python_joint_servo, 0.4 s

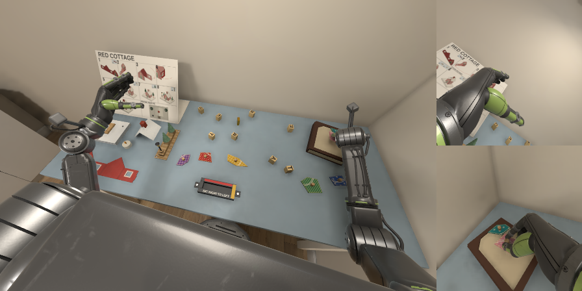R joints 28 24 -14 84 -9 -73 102, 629 -370 82, 60 14 -79, 21 -98 -1, 1, tips 15 34 125, 16 57 126, 6 44 65, -10 41 58, -21 41 53. L joints -13 20 45 119 100 -41 16, 415 402 302, 70 -72 0, -67 -66 -35, 96, tips 15 12 123, 21 -106 124, 4 -106 125, -13 -107 122, -28 -104 102. Torso joints 451. Base. Camera 90 21 608, 53 16 -83, 28 -96 0
right.servo_j([0.492, 0.412, -0.246, 1.469, -0.162, -1.269, 1.784])
right.gripper.move(0.001)
right.move_thumb(0.015, 0.034, 0.125)
right.move_index(0.016, 0.057, 0.126)
right.move_middle(0.006, 0.044, 0.065)
right.move_ring(-0.010, 0.041, 0.058)
right.move_little(-0.021, 0.041, 0.053)
left.servo_j([-0.233, 0.353, 0.784, 2.070, 1.740, -0.707, 0.284])
left.gripper.move(0.096)
left.move_thumb(0.015, 0.012, 0.123)
left.move_index(0.021, -0.106, 0.124)
left.move_middle(0.004, -0.106, 0.125)
left.move_ring(-0.013, -0.107, 0.122)
left.move_little(-0.028, -0.104, 0.102)
torso.move(0.451)
base.move(0.000, 0.000, 0.000)

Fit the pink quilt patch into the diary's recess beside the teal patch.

right.servo_j([0.514, 0.431, -0.224, 1.333, -0.167, -1.174, 1.808])
right.gripper.move(0.000)
right.move_thumb(0.017, 0.045, 0.122)
right.move_index(0.018, 0.047, 0.123)
right.move_middle(0.006, 0.045, 0.064)
right.move_ring(-0.010, 0.042, 0.057)
right.move_little(-0.021, 0.042, 0.052)
left.servo_j([-0.234, 0.354, 0.785, 2.071, 1.739, -0.707, 0.286])
